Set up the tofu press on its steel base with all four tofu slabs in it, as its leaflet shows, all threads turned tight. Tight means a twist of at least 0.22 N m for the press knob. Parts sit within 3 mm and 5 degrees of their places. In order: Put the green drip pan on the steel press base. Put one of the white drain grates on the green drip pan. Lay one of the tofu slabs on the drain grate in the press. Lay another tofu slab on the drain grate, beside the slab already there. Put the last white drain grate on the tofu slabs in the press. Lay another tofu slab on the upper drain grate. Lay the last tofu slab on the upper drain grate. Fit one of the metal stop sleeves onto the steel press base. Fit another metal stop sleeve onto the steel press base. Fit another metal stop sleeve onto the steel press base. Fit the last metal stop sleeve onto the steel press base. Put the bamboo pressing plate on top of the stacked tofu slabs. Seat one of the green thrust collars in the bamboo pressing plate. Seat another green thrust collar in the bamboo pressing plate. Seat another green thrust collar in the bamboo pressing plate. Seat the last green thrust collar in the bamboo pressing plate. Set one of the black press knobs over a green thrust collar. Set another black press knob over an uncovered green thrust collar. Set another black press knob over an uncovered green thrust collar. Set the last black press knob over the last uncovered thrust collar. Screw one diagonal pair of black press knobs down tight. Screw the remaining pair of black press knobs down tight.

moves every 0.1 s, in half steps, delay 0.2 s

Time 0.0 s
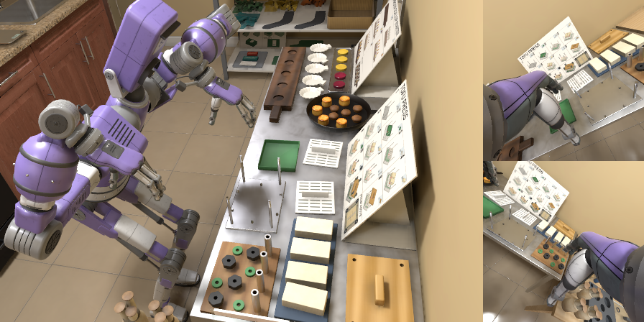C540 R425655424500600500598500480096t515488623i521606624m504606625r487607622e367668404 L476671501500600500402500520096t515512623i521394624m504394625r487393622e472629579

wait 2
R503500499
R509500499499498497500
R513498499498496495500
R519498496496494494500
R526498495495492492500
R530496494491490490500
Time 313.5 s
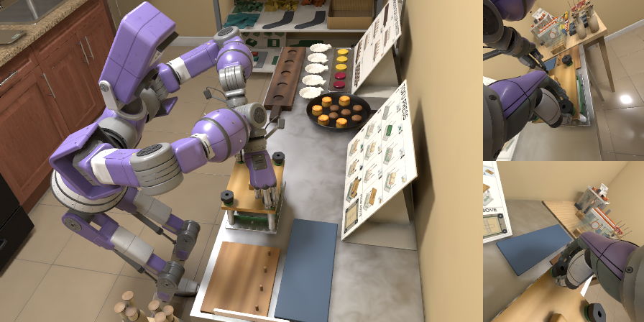C540 R499696447500600500500500400028t513523624i524567625m506566625r490542556e444637426 L480697497500600500500500600028t515475624i524431626m506432625r490458557e477659593

R503502497500614500500t506514497i499496499m500495498e535510559 L498500499500614500500
R503500497500612500500e531512553 L498500499502612501500
R503500497500612500500e522510547 L498500499503612499500
R503500497501602498500t504509499i500498500m500496499e518506537 L498500499503602499500t501489498i499506499m500505499
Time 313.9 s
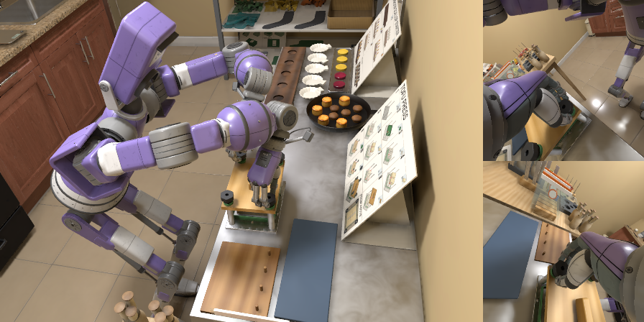C540 R499696448500600500429500430029t513523624i523568625m506567625r490543555e451638438 L480697497500600499571501570028t515475624i524432626m506432625r490458556e483665578

R504500495501562498500t501502500i500499500m500499500 L498500499503564499500t500497500i500501500m500501500
R502500494501526498500t500499500i500500499m501500500 L498500499503526499500t499500500i500499500m500499500
Rt500498500i500501500m501500500 L499500502503508499500t499500500i500498500m500498500
R501502498500490500500t500498500i500502500m500501500 L500502500501490498500t499501499i500497500m500497500
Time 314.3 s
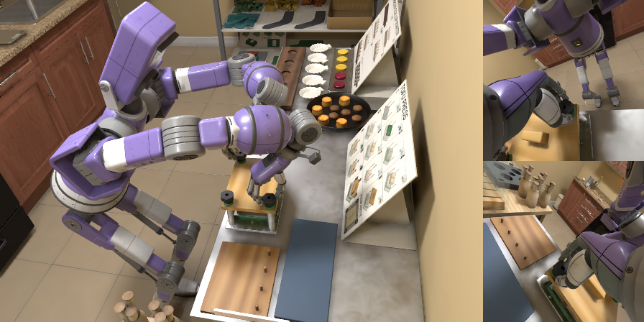C540 R499696448500600499402500480030t512523624i523568626m505568626r490543555e454639443 L480697497499600499598501520030t515477625i524432626m506432625r490458556e485665565

R501502498502448501500t501497500i500503500m500502499e494492493 L500502500501448498500t500501499i500497500m500497500e494492549
R501500503502408501500t501495500i500506500m500507499r500499503 L499500502503408499500t500504500i500494500m500494500r500501502
R500498504500390500500t502496500r500498506 L500498504500388500500t500504500r500501505
R499498502500386500500t502499500r500498508 L499500502500384500500t500503500r500502507e471480596
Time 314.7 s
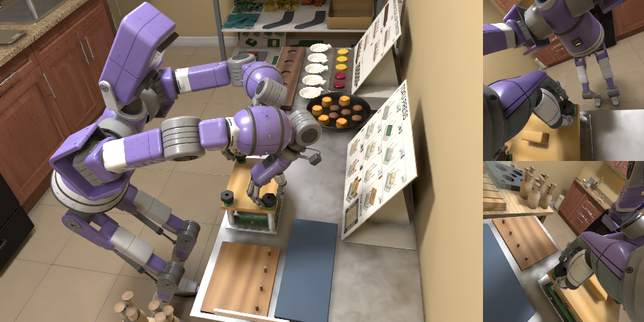C540 R499697447500600500409500459036t513520624i523571625m506570625r490543555e452637442 L480697496500600500591500541036t515479624i524428626m506429625r490458556e484664574

R500500500500386500500 L500500500500384500500t500501500r500502506
R500500500500388500500r500499504e459482441 L501498498498388499500m501499500r500501505
R498502499500396500500r500500503e457506428 L500502500498394499500e471458553
R500498500500400500500r500500502e456518419 L500500500498398499500
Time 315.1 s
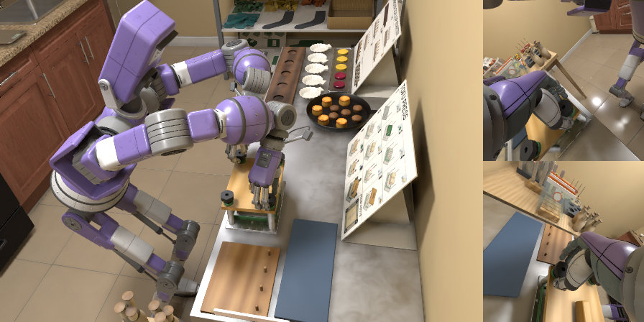C540 R500696447500600499467499405043t515518624i523575625m506576625r490541564e445629434 L480697497500600501533499594043t515483624i524424626m506425625r490460563e478659591

R500498500500402500500e456530414 L498496499498400499500
R500502500502400501500e453542411 L500498500498400499500
R501502498502398501500e446558406 L500500500500396500500
R501500498500394500500e440562412 L501500498500392500500
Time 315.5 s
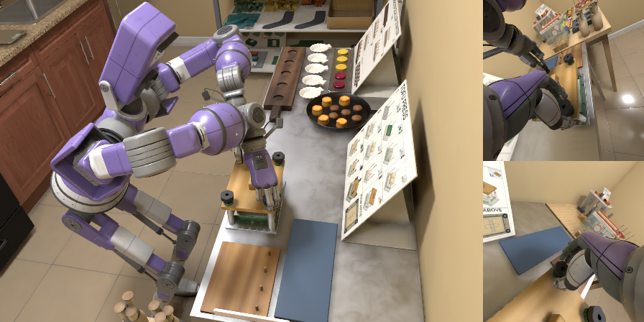C540 R499696448500600499539499408043t515518624i523575625m506576625r490540566e435635417 L480697497500600500462500592044t515483624i524424626m507424625r490460565e474649594

R499502497500392500500 L501500498500388500500
R499502497500388500500 L501500498500386500500
R499502497502388501500 L500498500501386498500
R501502498502394501500 L500500500503392499500e500466389
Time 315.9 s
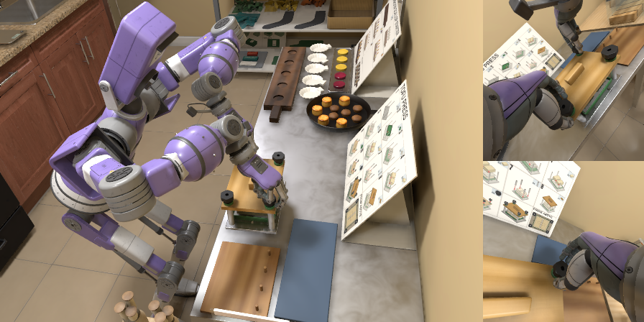C540 R499696448500600499592500462043t515518624i523575625m506576625r490540566e422646401 L480697497499600499408499539044t515483624i524424626m507424625r490460565e477638577

R503500499503416499500 L500500500503414499500
R503500499503456499500 L500500500503454499500
L499500502
hold
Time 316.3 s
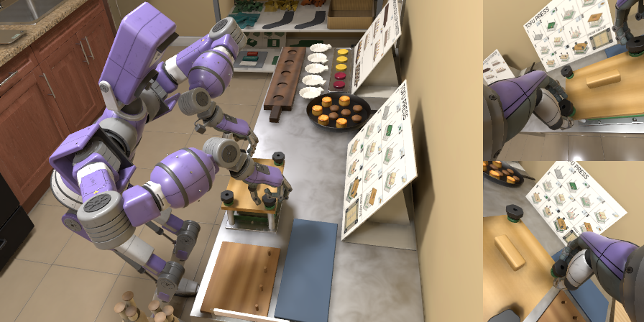C540 R500696447501600499596499527043t515518624i523575625m506576625r490540566e416652395 L480697496500600499404500473044t515483624i524424626m507424625r490460565e476634560

hold
R500500500502496501500t500505500i500495500m500495500 L498500499502506501500t500495500i500506500m500505500
R500500500500492500500m500490500 L500500500500510500500
Rt500505500i500495500m500495500 L500500500499510502500t500495500i500506500m500505500
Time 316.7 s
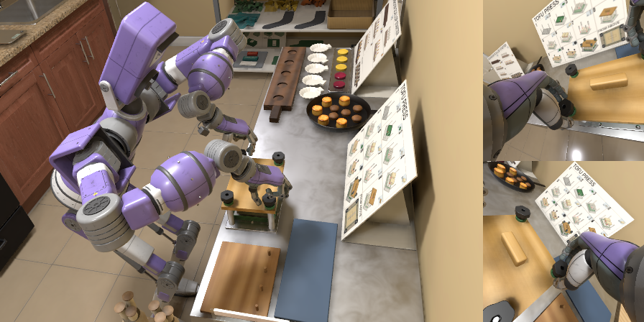C540 R500696447501600499596499530043t515518624i523575625m506576625r490540566e416653395 L480697497501600500404501471043t515483624i524424626m507424625r490460565e476633560

R500500500499500502500t500504500i500495500m500495500 Lt500496500i500505500m500505500
R500500500499504502500t500501500 L500500500500506500500t500496500i500502500m500505500
R500500500500508500500t501506499i500498499m500497499r500500499 L500500500500508500500t500496500m500501500
R498502499500514500500t501514497i499495499m500494498r500500497e499490502 L500500500500514500500i500504499m500502499
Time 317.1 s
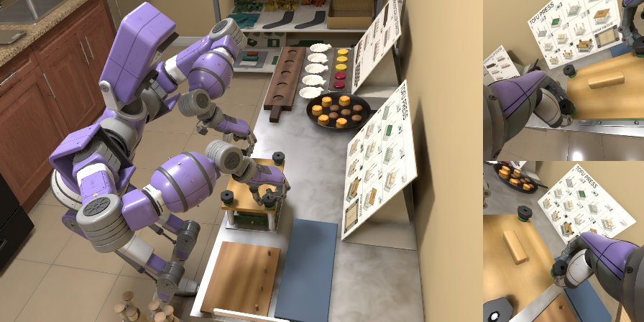C540 R500696447500600499595500532031t515523625i523569626m506569625r490540566e416653396 L480697497500600500403500476031t515477624i524430626m507430625r490460565e477634562

R498502499500526500500t502519495i499493498m500492497 L498502499500524500500t501490497i499508498m499505498r500499498
R500502500500558500500i499492498r500500497e516494508 L500502500500548500500t501483495i499511497m499508497r500500497
R499500502500588500500t502512497m500493498r500500497 L500500500500570500500r500500497
R501500503500604500500t502514497i499491498m500492498 L500500500500590500500i499511497m500508497r500500497e497532591
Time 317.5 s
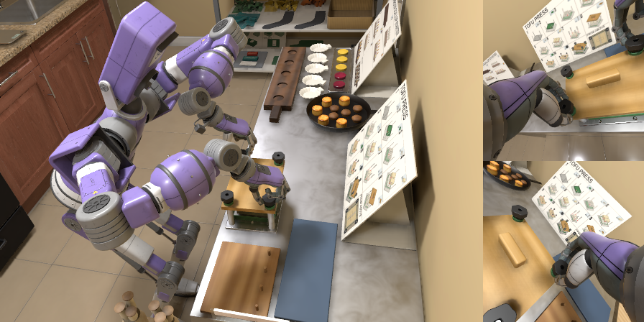C540 R499696447500600499599500517028t515525624i524569625m506568625r490540563e417651396 L480697497500600500400500491029t515475624i524431626m506431625r490459564e477635567

R502500501500610500500t503516496m500491497r500500497 L500500500500602500500t501484496r500500497
R502500501500612500500t503519495i499491498 L500500500500610500500r500500497e488552603
R502500501498610499500t504519495r500501497e573462571 L500500500500610500500t502483496r500500497
R502500501498606499500t504518496m500493498 L500500500497606501500
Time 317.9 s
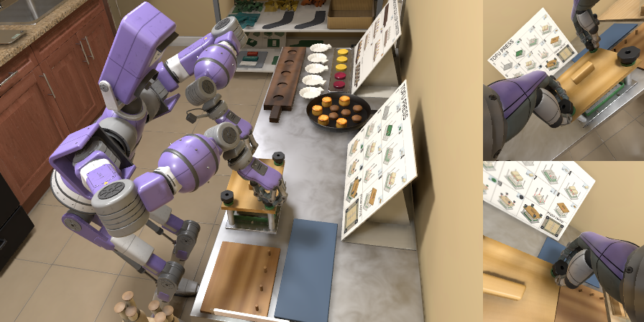C540 R499696447500600500584500446028t514524624i524568625m506566625r490540560e429646405 L480697497500600501416500554028t515475624i524432625m506432625r490460560e476644586

R502500501497602501500t505517496i499493499r500501498e564480574 L500500500497602501500r500499498
R502500501499600502500e552472576 L500500500500600500500
R503502499499602502500i499494499m500494498r500501499e544462581 L500500500500600500500e520560488
R503500499500602500500t505515497e539472577 L500500500500602500500t501484496i498510498r500499499
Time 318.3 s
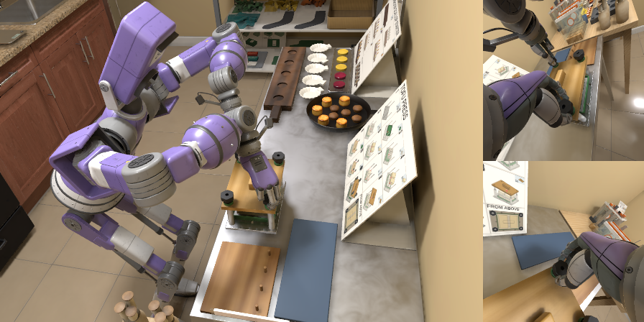C540 R499697447500600500525500403028t513523624i524567625m506566625r490542557e442640420 L480697497500600500475500597028t515475624i525432625m506432625r490459557e475653595

R503500497498606499500t505514497i499495498m500495498r500501499e536488572 L500500500500606500500
R503500497500610500500 L498500499500610500500
R503500497500612500500t506514497i499496499e534514552 L498500499500612500500t501486496m501507498r499499499
R503502497500610500500t506516497e525506551 L499500497500610500500i498509497
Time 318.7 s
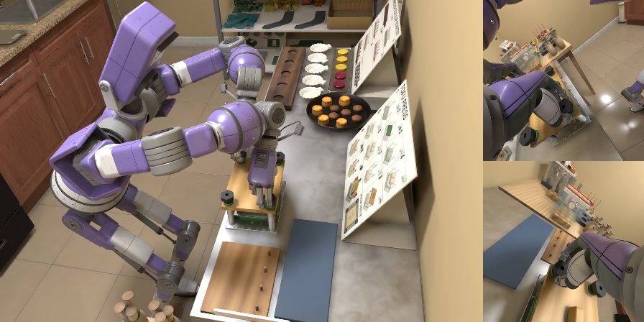C540 R499696448500600499452500412029t513523624i524567625m506567625r490543556e449637434 L480697497500600500547500588028t515475624i524432626m506432625r490458556e481664585

R503500497498610499500t506517496i499495499m500494498e518502548 L498500499500612500500t502487497i499508498m500506498e521496401
R503500497501584498500t503508499i500497499m500497499e513506528 L500500500501584498500t501493499i499504499m500502499
R502500494501546498500t500499500i500499500m500499500 L500500500503544499500t500499500i500499500m500499500r501501501
R501500496501516498500t500498500i500501500m500500499 L500500500503514499500t499500500i500498500m500498500
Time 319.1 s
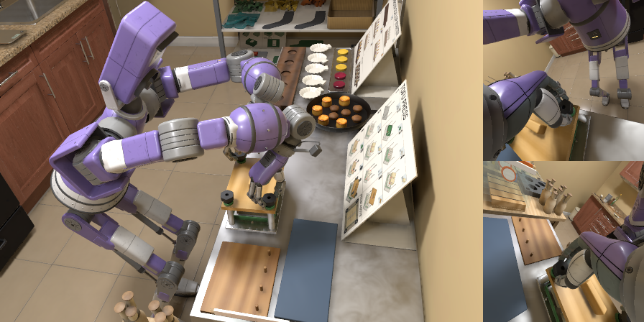C540 R499697448500600499405499470029t513524624i523568625m506568625r490543556e453638443 L480697497499600499596501530028t514476624i524433625m506432625r489457556e485665567

R501500496500506500500t501498500m500501500 L500500500501506498500t499500500i500498500m500498500
R501500496502474501500t501498500i500502500m500502500 L501502498501476498500t500501500i500497500m500497500
R501500498502428501500t500497500i500503500m500503500e490486487 L501500498501430498500t500502500i500496500m500496500e492494565
R501500503500398500500t501496500i500505500m500506500r500498504 L499500502500396500500t500505499i500494500m500495500r500501504
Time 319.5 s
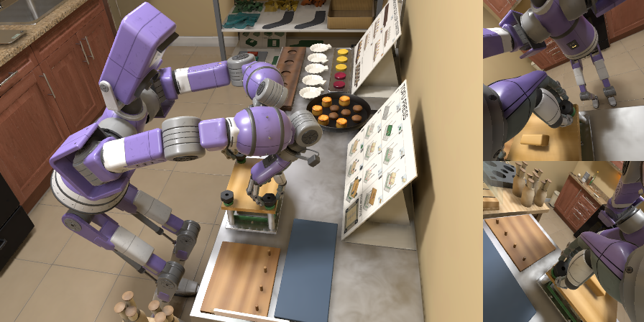C540 R499697447500600499402500481033t513521624i523569625m506570625r490543556e453639443 L480697497500600499598500519033t515478625i524430625m506430625r490458556e485665567

R500498504500390500500i500505500r500499505 L499498504500388500500t500504500r500501505e475486604
R499498502500386500500t502499500r500499505 L499500502499384502500r500501506
R498500499500386500500r500499506 L500500500497384501500r500501505e464468587
R500498500500390500500r500499505e459476441 L501498498498390499500r500501504
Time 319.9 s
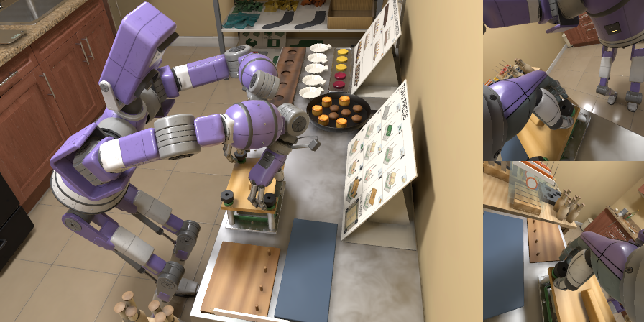C540 R500697447500600499439500421042t514517624i523574625m506575625r490541560e448633438 L480697497501600501562499579043t514482624i524424625m506425625r490459561e481662586

R499500502500396500500r500499504e461504425 L498498499498396499500t501499500
R500504500499402502500e461530414 L498502499498400499500
R501500498500402500500e454534414 L500498500498400499500
R500500500502402501500e450546412 L500500500498400499500r500500501e503468475
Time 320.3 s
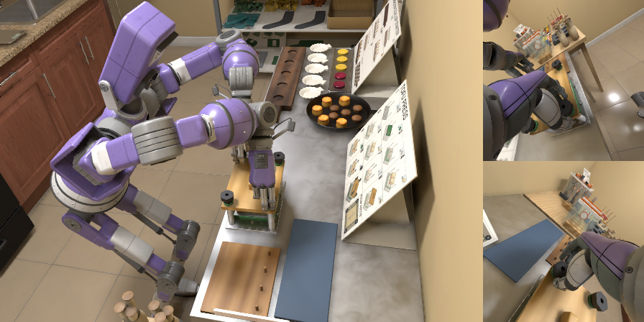C540 R499697448500600499512499401043t515518624i523575625m506576625r490540565e440632424 L480697497500600501489499599043t515483624i524424625m506425625r490460565e475652595

R500500500502398501500e445562410 L499500497500396500500
R501500498500390500500 L501500498500388500500e520462420
R500502496500388500500 L501500498500386500500
R499500497502390501500 L501498498501388498500
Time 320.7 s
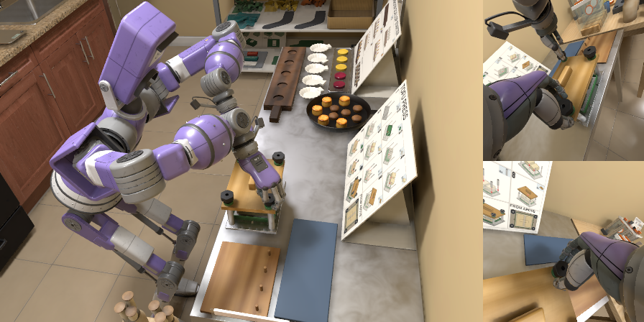C540 R500696448500600499576500435043t515518624i523575625m506576625r490540566e428642406 L480697497499600500425499566043t515482624i524424625m506425625r490460566e476644586

R498502499502392501500 L500500500503390499500e502450385
R501502498503400499500 L500500500503398499500e491454396
R503500499503430499500 L497500501503428499500
hold
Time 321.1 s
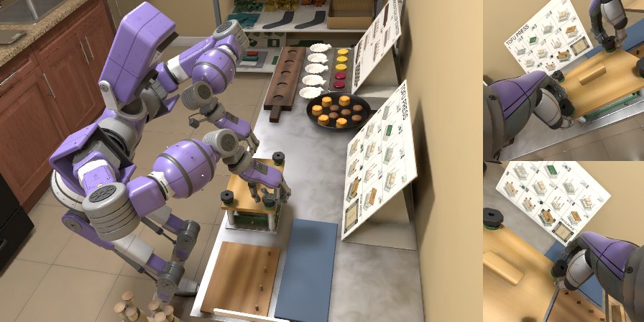C540 R499696447500600498600500508043t515518624i523575625m506576625r490540566e416651396 L480697497500600499400500493043t515482624i524424625m506425625r490460566e477635564

L499500502502494501500
R500500500502500501500
hold
hold
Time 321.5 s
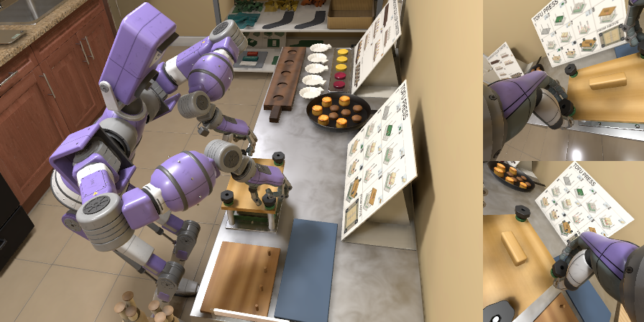C540 R500696448501600499596500529043t515518624i523575625m506576625r490540566e416652396 L480697497500600500404500471043t515482624i524424625m506425625r490460566e477634560

R502502501500494500500t500502500i500499500m500498500 L500500500500498500500t500498500i500502500m500501500
R501500503500488500500t500505500i500495500m500495500 L502500501500496500500t500495500i500505500m500504500
R500500500t500505500m500495500 Lt500495500i500505500
Rt500505500i500495500m500495500 L500502500500500500500t500495500i500505500m500504500
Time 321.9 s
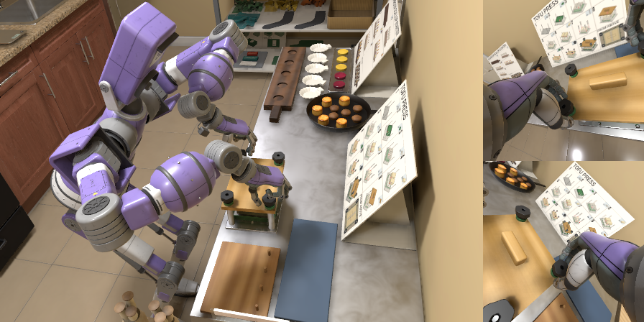C540 R500697447501600500595500532041t515519624i523575625m506575625r490540566e416653395 L480697497500600500405500470041t515481625i524425625m506425625r490460566e477634560

R498502499500504500500t500504500i500495500m500495500 L498500499500504500500t500496500i500505500m500504500
R500502500500508500500t500499500i500498500m500499500 L500500500500508500500t500499500i500505500m500504501
R500500500499514502500t501506499i500497499m500498499r500500499 L500500500500514500500t500498499i500502499m500501500
R500500500499526502500t502514497i499494499m500495498r500500497 L500500500500524500500t500490498i499505499m500503499r500499498
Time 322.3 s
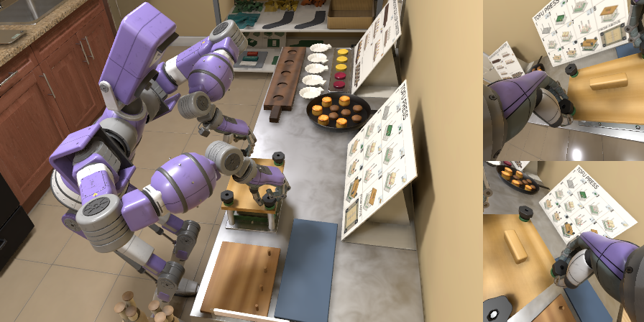C540 R500696447501600500594499533031t515523625i524570626m506569626r490540566e415653395 L480697497500600500404500471031t515477625i524430626m506430625r490460566e477635560

R499502502500556500500t502519495i499492498m500492497 L500500500500552500500t501483496i499508498m500505498r500500497
R499500502500586500500r500500497e531486519 L500500500500578500500t501481495i499509498m500507497r500500497e501516580
R501500503500602500500t502516496i499490498r500500497 L500500500499596502500t501481495i499511497m500508497r500500497
R502500501500610500500t503517496m500492498 L500500500499606502500r500500497
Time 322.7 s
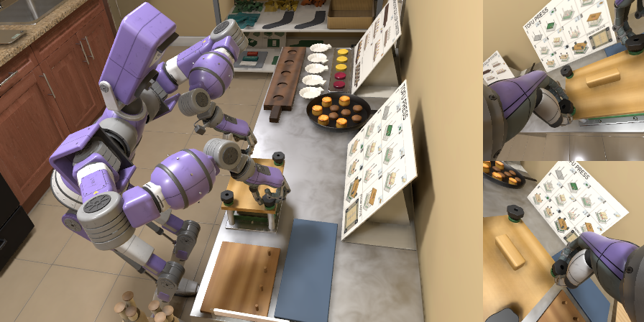C540 R499697447500600500600500505028t514525624i524569625m506568625r490540563e418650397 L480697497500600500400500498029t515475624i524431626m506431625r490460564e477637569

R502500501498612499500r500500497e575464561 L500500500498612499500r500500497e488554609
R502500501498610499500t505518496e575460572 L500500500498610499500r500500497
R502500501498606499500t505518496i498492498m500494498r500501497 L500500500500606500500
R503500499500606500500t505515496i498493498m500495498e567480575 L500500500500604500500r500499497
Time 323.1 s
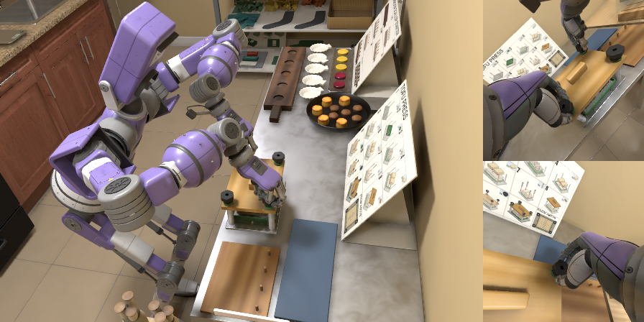C540 R499697447500600500575500434028t513524624i524568625m506567625r490540560e432644408 L480697497500600500426500567028t515474624i524431625m506431625r490460560e475646590

R504502501499600502500t505515497i499494499m500496499r500501498e555470579 L500500500500600500500
R503502499499602502500t505514497i499495499r500501499e548468581 L501500498499602502500t502483496e517562494
R503500499498604499500t506515497r500501499e541476576 L501500498499604502500r499499499
R503502499500606500500r500501499e539484575 L500500500500608500500
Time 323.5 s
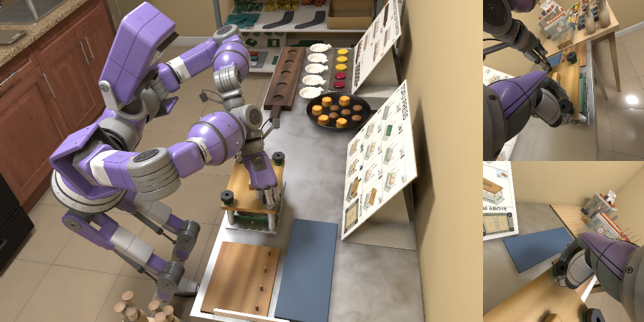C540 R499697447500600500510500401029t513523624i524567625m506567625r490541557e443638424 L480697497500600501490499599028t515475624i524431625m506431625r490459557e476657594

R503500497500610500500r500501499 L498500499500610500500
R503500497500612500500e533514554 L498500499500610500500t502484496i498509498m500507498r500499499
R503502497500612500500e527510551 L499500497500612500500
R501502496500610500500e521504547 L498500499500610500500t502484496e521500403
